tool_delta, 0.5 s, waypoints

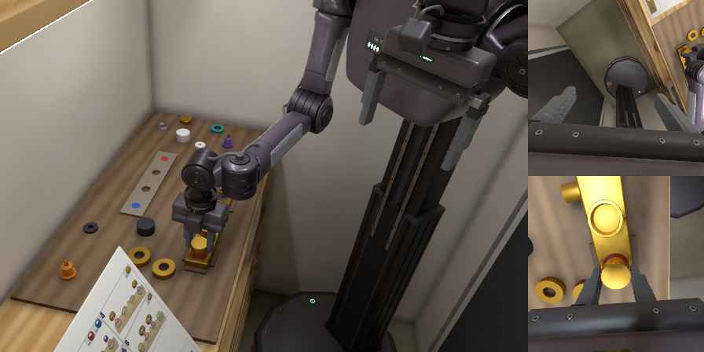R -62 742 696, 0 100 0, 97 0 -26, 38. L 210 277 468, 0 100 0, -70 0 71, 110. Base. Camera 809, 7 61 79, 99 -11 0

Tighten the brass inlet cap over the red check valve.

R501501500500500533515 L500500500 B500500500
